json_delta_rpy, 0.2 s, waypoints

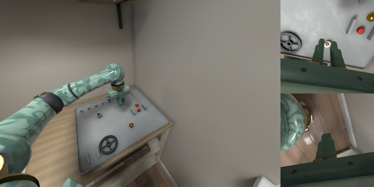R 151 -289 466, 19 -5 -98, 66 -73 17, 0. L 494 284 1004, 0 0 -100, 80 -61 0, 15. Base. Head 20 38. Camera 138 30 1414, 74 27 -61, 34 -94 0

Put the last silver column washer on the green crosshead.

{"right": {"position": {"x": 0.0, "y": -0.1, "z": 0.0}}, "left": {"position": {"x": -18.3, "y": 51.8, "z": 19.6}, "rotation": {"roll": 0.0, "pitch": 0.5, "yaw": 0.3}, "grip": 0.09}}
